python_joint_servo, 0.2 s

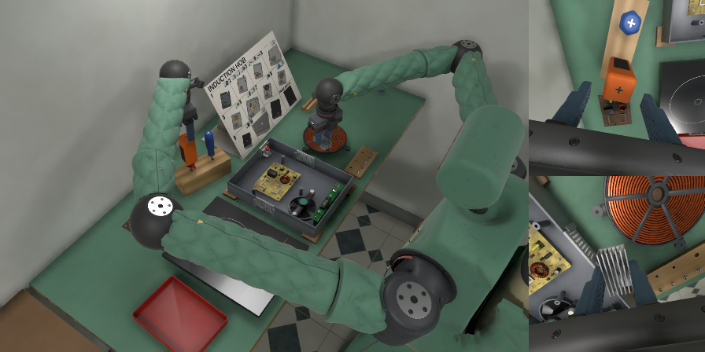R joints 91 61 -90 126 -91 90 80, 618 -264 122, 0 0 -100, -26 -96 0, 31. L joints 106 28 -100 81 -76 89 -51, 898 99 252, -1 0 -100, -98 21 1, 64. Torso joints 586. Base. Camera 1 787 1289, 42 -51 -75, -76 -64 0
right.servo_j([1.581, 1.070, -1.579, 2.208, -1.580, 1.569, 1.405])
right.gripper.move(0.031)
left.servo_j([1.849, 0.497, -1.753, 1.414, -1.325, 1.559, -0.884])
left.gripper.move(0.064)
torso.move(0.586)
base.move(0.000, 0.000, 0.000)

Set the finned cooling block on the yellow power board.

right.servo_j([1.576, 0.941, -1.561, 2.166, -1.569, 1.580, 1.361])
right.gripper.move(0.000)
left.servo_j([1.849, 0.497, -1.753, 1.415, -1.326, 1.558, -0.883])
